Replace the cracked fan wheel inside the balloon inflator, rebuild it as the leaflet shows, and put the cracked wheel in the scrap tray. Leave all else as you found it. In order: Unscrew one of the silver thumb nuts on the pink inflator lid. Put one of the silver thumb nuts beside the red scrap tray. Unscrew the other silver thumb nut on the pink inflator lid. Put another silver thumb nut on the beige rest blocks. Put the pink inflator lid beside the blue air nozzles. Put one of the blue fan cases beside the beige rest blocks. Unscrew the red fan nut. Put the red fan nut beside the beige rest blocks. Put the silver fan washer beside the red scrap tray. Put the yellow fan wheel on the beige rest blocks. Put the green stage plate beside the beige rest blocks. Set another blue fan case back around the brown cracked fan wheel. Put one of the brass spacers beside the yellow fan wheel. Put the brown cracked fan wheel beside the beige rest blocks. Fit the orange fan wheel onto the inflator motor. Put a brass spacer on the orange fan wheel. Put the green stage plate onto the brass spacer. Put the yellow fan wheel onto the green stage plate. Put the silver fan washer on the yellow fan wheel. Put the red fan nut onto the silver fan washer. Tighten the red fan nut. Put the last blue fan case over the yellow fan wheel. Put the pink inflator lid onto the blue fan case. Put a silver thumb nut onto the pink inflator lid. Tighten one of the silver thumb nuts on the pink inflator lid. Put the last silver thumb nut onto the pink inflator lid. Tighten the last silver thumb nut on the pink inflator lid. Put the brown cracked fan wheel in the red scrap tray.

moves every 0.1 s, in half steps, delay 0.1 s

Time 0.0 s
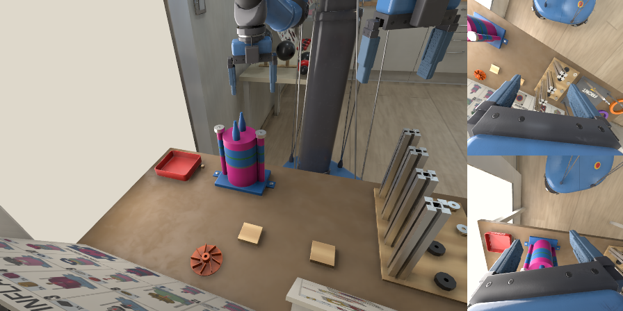C537 R506568405500600500600500497094e543530473 L565544351500600500600500497094e610509413

hold
R500494500 L500494500
R500484500e500486500 L500484500e500486500
R500478500e500474500 L500478500e500476500
R502482501e501476503 L500482500e502478501
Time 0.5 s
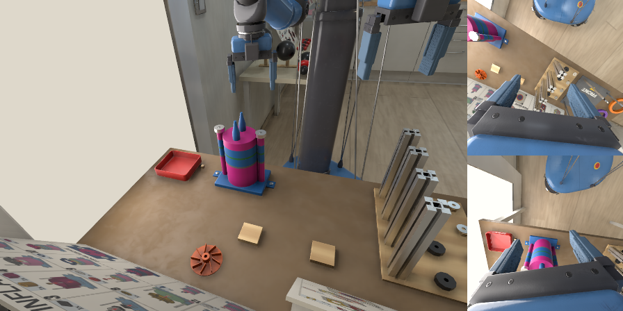C537 R506564405500600500600500497094e543527473 L565541351500600500600500497094e610506412

hold
hold
hold
L500498500
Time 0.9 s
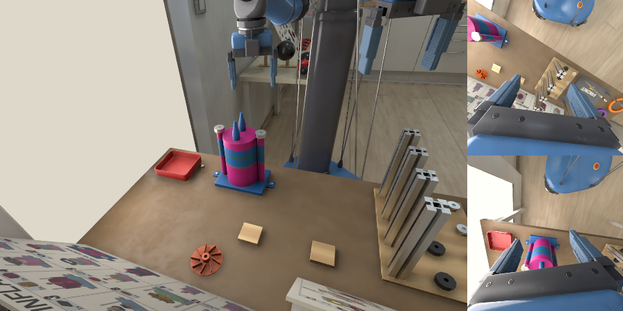C537 R506564405500600500600500497094e543526473 L565541351500600500600500497094e610505413

hold
R500500500500508500460 L504504506
R501500503500528500460 L514516515
R505500504500552500460 L525532527
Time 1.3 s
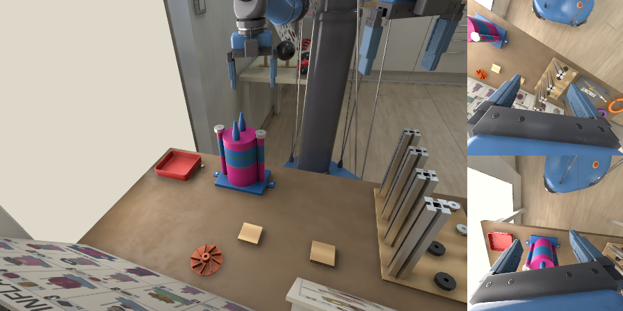C537 R506564405500600500598500482093e544526473 L567543353500600500600500497094e612507414

R508498503500576500500 L539546542
R509498503500594500460 L549552554
R511500504500600500463 L558552561
R511502504500600500500 L563548565
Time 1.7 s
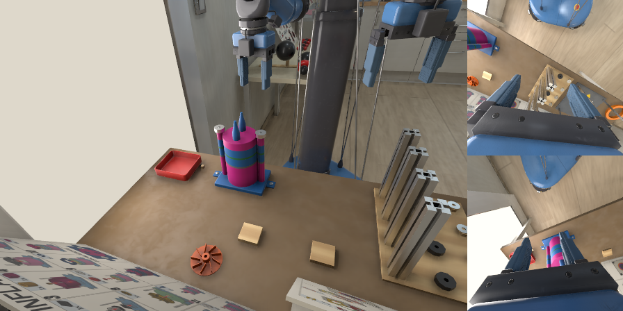C537 R508564406500600500570500429054e544526474 L576553364500600500600500497094e621517426

R511500504498600499500 L566542568
R511500506498600499500 L566536573
R513502506500600500500 L566530573
R513500504500602500500 L568526573
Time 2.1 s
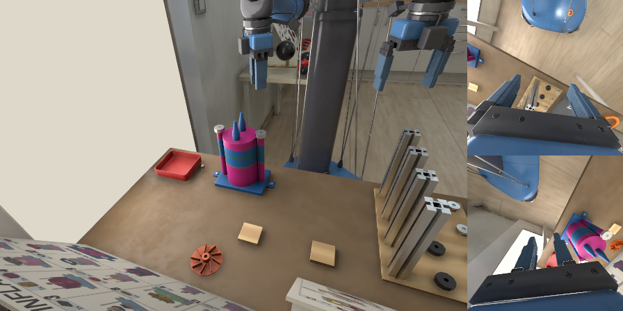C537 R511564407500600500502500400034e545525477 L590561380500600500600500497094e634524443

R511500504500602500500 L568522573
R509500503500600500500 L568518575
R508502503498600499500 L570514576
R508500503498600499500 L570510574
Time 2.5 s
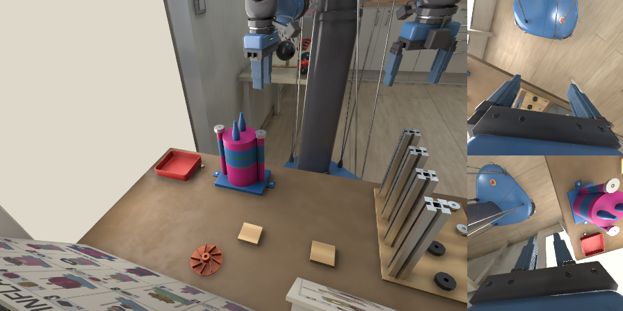C537 R513565408500600500432499427034e545525478 L606565396500600500600500497094e647527462

R508500503501600498500 L570508576
R506500502501592498500 L570506576
R504500501500574500500 L570504576
R502500501500548500500 L566504573
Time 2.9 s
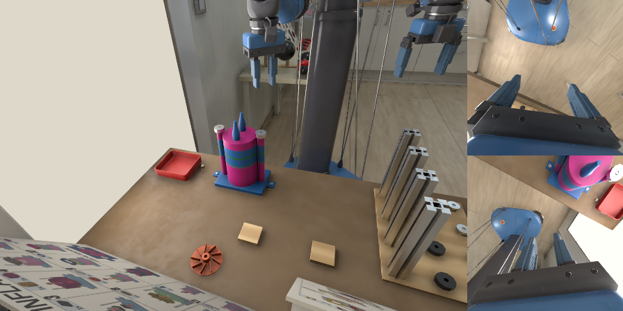C537 R514565408500600500401500486034e545525479 L621566413500600500600500497094e658523483

R500500500500522500500 L562502567
L553500558
L539500542
L523500525
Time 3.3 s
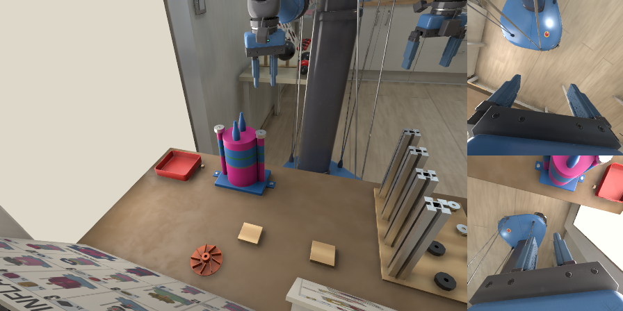C537 R514565408500600500400500496034e545525479 L632567426500600500600500497094e661516500

L509500509
hold
hold
hold
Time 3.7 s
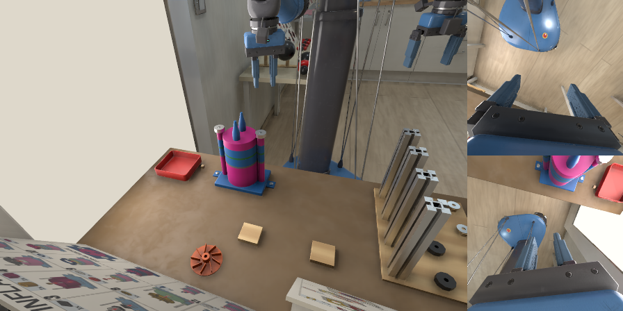C537 R514565408500600500400500496034e545525479 L634567427500600500600500497094e661515502

B501500499
B506498494
B513494486
B521491477
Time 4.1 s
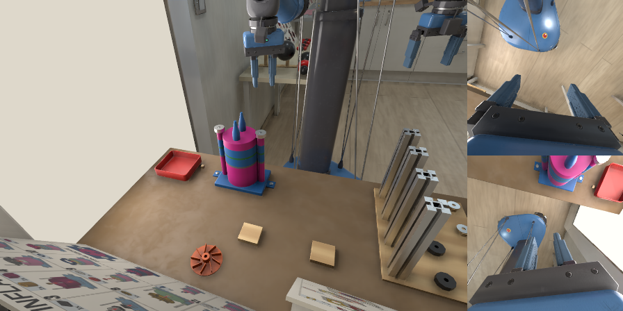C537 R512564408500600500400500498034e544525477 L632567424500600500600500495094e660515498

B527488470
B533486464
B536484460
B538483457
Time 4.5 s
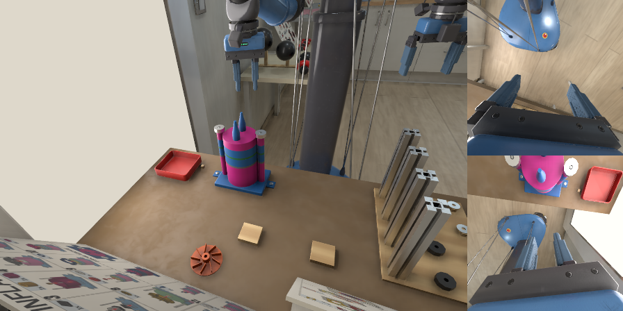C537 R497565402500600500400500508034e537525469 L618567406500600500599500484094e655515477

B539482456
B539483457
B536484460
B532486464
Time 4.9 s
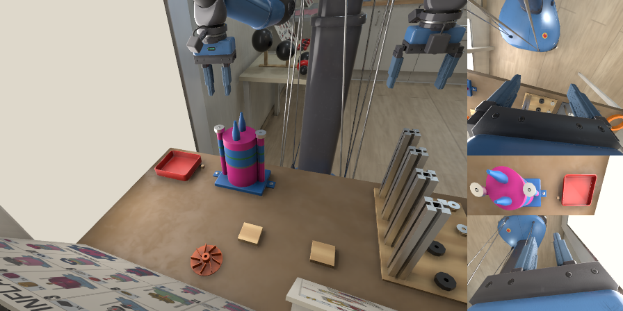C537 R479565399500600500402500521034e528525460 L600567387500600500596500472094e646515452

B528488469
B521491476
B514494484
hold
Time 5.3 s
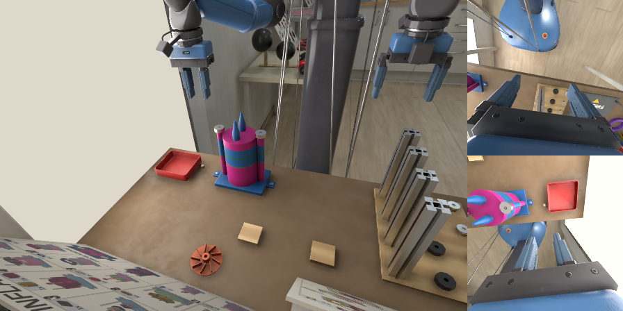C537 R468565398500600500404500528034e521525455 L588567377500600500593500464094e639515439

hold
hold
hold
hold
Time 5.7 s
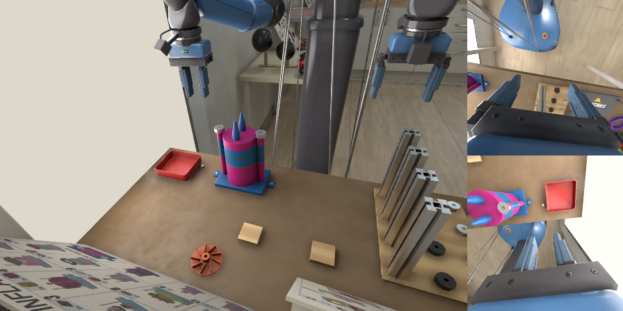C537 R469564399500600500404500529034e521525455 L588567378500600500593500464094e639515439

hold
hold
hold
hold
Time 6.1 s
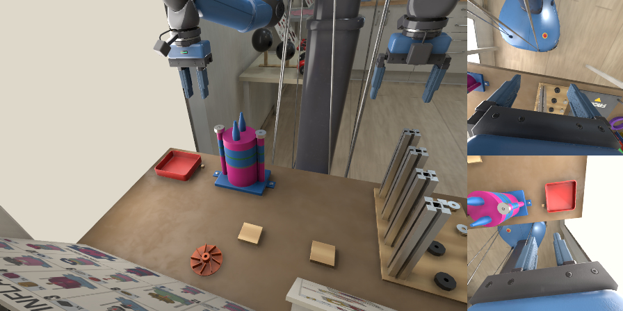C537 R469565398500600500404500529034e521525455 L588567377500600500593500464094e639515439

R511502485500496500500
R522508465500494500500
R532516443500492500500
R539520429500492500500
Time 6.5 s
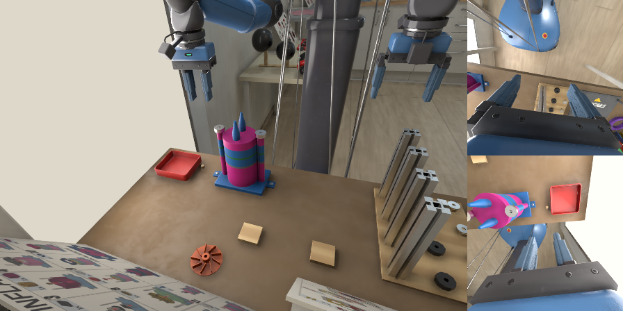C537 R473567391500600500403500525034e518525455 L588567377500600500593500464094e639515439

R542522425500492500500
R540524431498492499500
R529520451498492499500
R518516472498492499500
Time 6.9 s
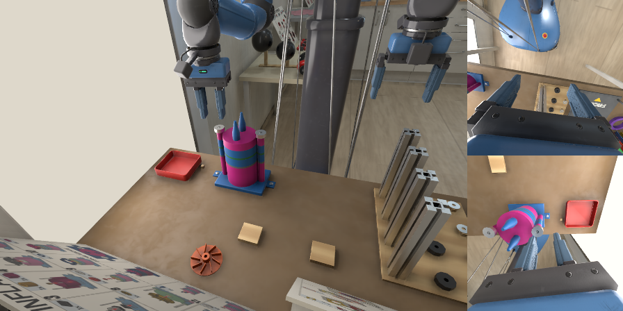C537 R481572377500600500402499519034e512526449 L588567377500600500593500464094e639515439

R508510488
hold
hold
hold
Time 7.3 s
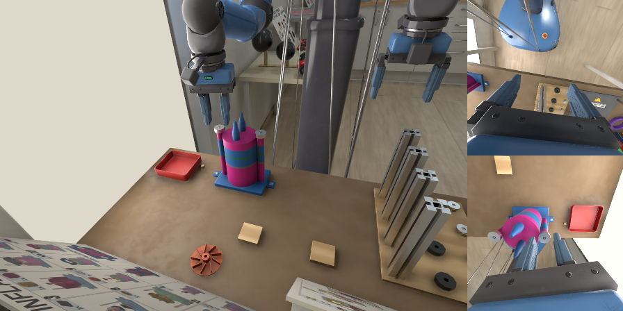C537 R482573376500600500401500517034e512526449 L588567377500600500593500464094e639515439

hold
R504506501
R506512502503498499500
R503518503
R500522500500500500500
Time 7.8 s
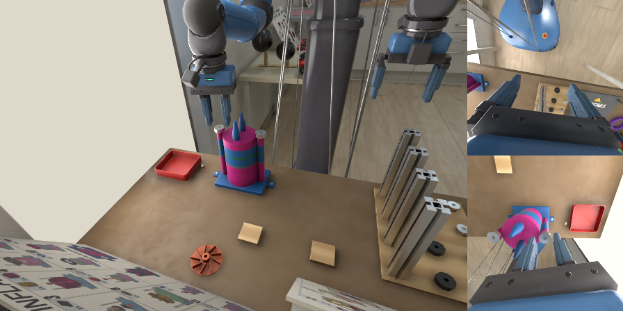C537 R483575376500600501401500516034e512526449 L588567377500600500593500464094e639515439

R500522500
R500514500
hold
R500502500
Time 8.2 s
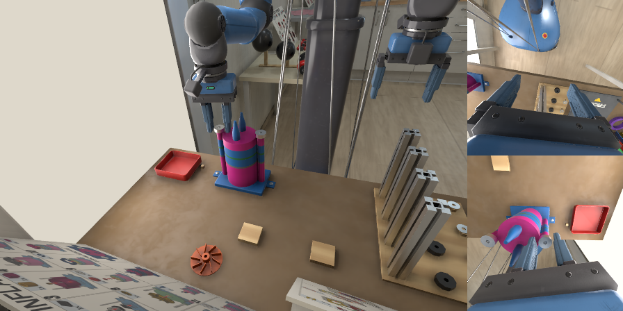C537 R483579376500600500401500516034e512526450 L588567377500600500593500464094e639515439

R500500500500500500483
hold
hold
hold
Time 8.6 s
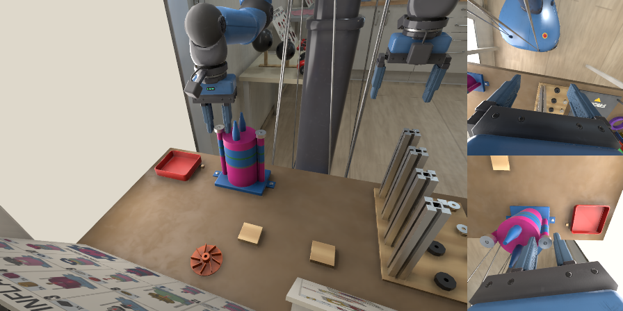C537 R483579376500600501401500516027e512526450 L588567377500600500593500464094e639515439

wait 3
R500500500500500500490
hold
hold
R500500500500456500500
R500500500500414500500
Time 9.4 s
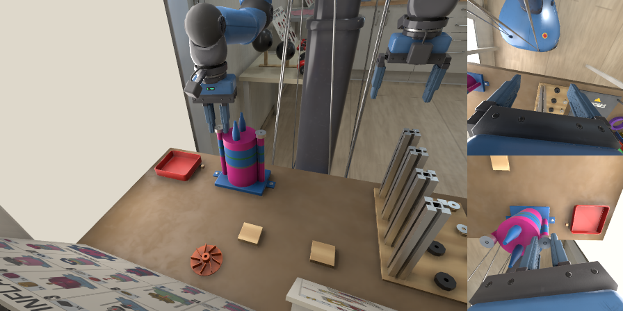C537 R483579376500600501400500503024e512526449 L588567377500600500593500464094e639515439

R502500501500400500500
R502500501500398500500
R502500501501396498500
R502500501501396498500
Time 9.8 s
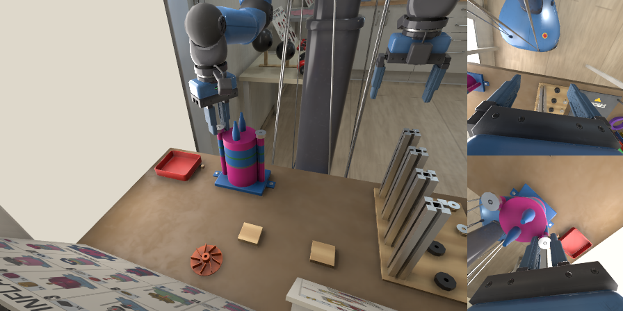C537 R483579376500600500426500432023e512526450 L588567377500600500593500464094e639515439

R502500501501398498500
R504500501501398498500
R504500501501398498500
R503500503501398498500
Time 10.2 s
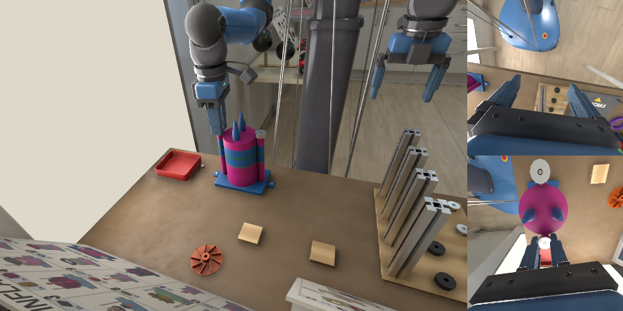C537 R483579376500600500495500400023e512526450 L588567377500600500593500464094e639515439

R503500503501398498500
R503500503501398498500
R503500503501396498500
R503500503501398498500
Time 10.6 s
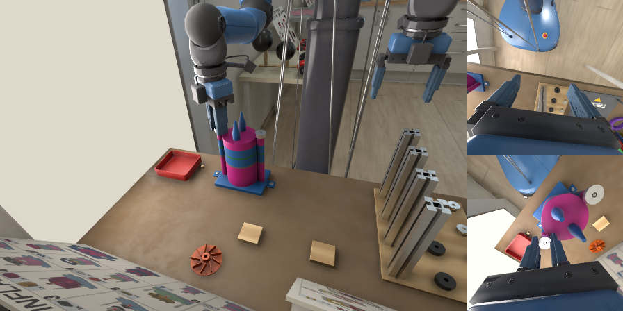C537 R483579375500600500567500426023e512526450 L588567377500600500593500464094e639515439

R503500503501398498500
R503500505502396501500
R503500505502396501500
R503500505503398499500
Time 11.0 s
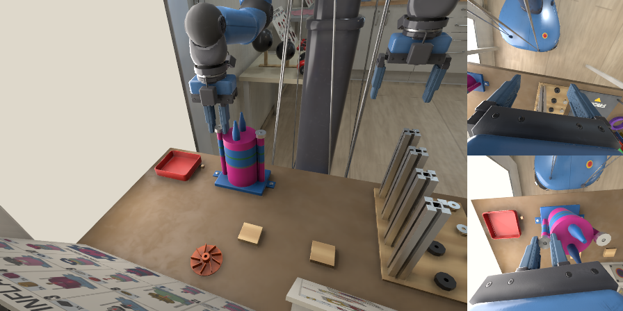C537 R483579375500600500600500495023e512526450 L588567377500600500593500464094e639515439

R501500504503398499500
R501500504500398500500
R501500504500398500500
R501500504502398501500
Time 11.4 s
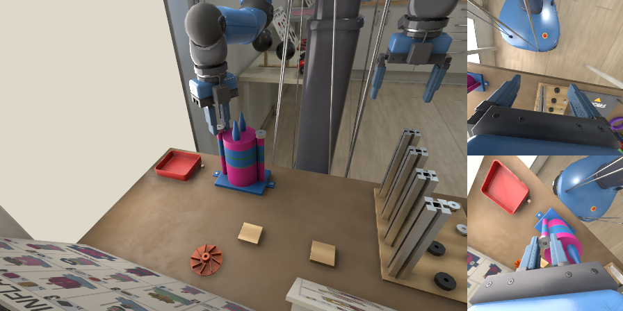C537 R483579375500600500575500567023e512526450 L588567377500600500593500464094e639515439

R501500504502398501500
R501500504500398500500
R499500504500398500500
R499500504500398500500
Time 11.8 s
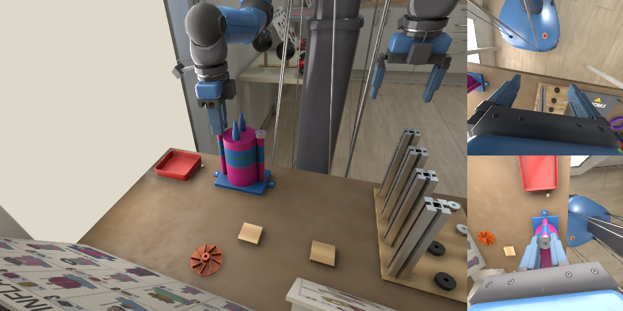C537 R483579376500600500496500600023e512526450 L588567377500600500593500464094e639515439

R499500502500398500500
R499500502500398500500
R499500502500398500500
R499500502500406500515
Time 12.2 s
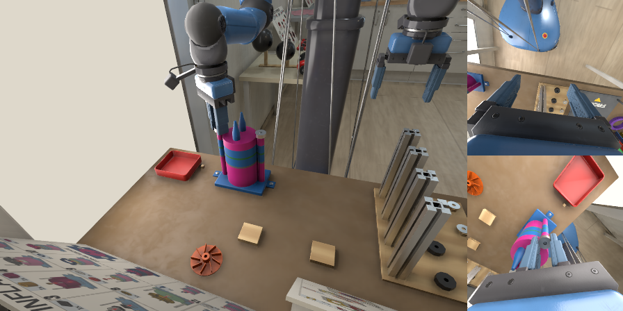C537 R483579376500600500434500575023e512526450 L588567377500600500593500464094e639515439

R499500502500442500509
R499500502500480500500
hold
hold
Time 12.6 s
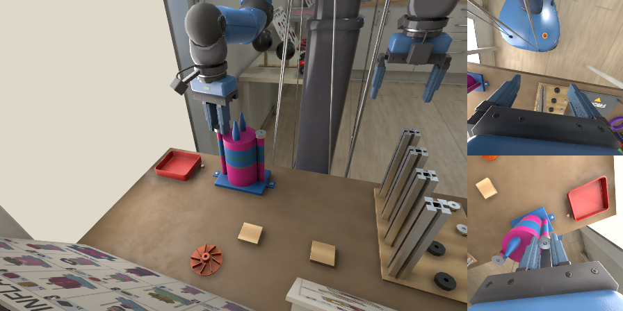C537 R483579376500600500417500556037e512526450 L588567377500600500593500464094e639515439

hold
R500498500500508500500
R501498498500544500500
R501500498500582500500
